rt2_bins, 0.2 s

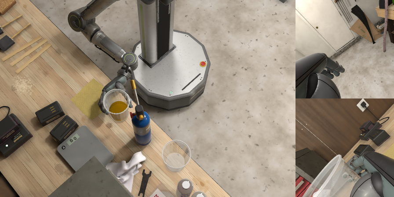R 290 -650 80, 86 -50 -13, -51 -86 0, 93, tips 17 -12 145, 24 99 149, 5 99 149, -15 99 145, -33 101 130. L 445 407 526, 0 0 -100, -100 0 0, 114, tips 18 13 147, 25 -124 148, 5 -124 149, -15 -125 145, -33 -123 122. Camera 873 -933 1549, -32 26 -91, 69 73 -3

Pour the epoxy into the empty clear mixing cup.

0 135 141 143 127 128 118 80 128 127 128 128 128 128 128 128 129 128 127 128 128 128 128 128 128 128 128 128 128 0 128 128 128 128 128 128 128 128 128 128 128 128 128 128 128
